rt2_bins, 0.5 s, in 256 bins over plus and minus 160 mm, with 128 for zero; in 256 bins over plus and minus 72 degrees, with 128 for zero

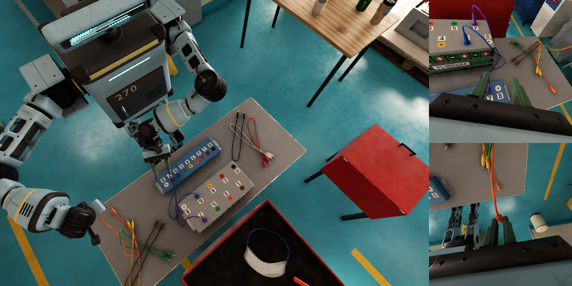R 381 -408 255, -36 -2 -93, 5 -100 1, 11. L 398 -128 176, 71 -32 -63, -41 -91 0, 45. Base. Camera 734 -132 1149, -29 26 -92, 63 77 2

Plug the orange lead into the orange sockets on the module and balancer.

0 147 172 220 130 83 137 254 141 92 167 130 134 108 126 128 128 128
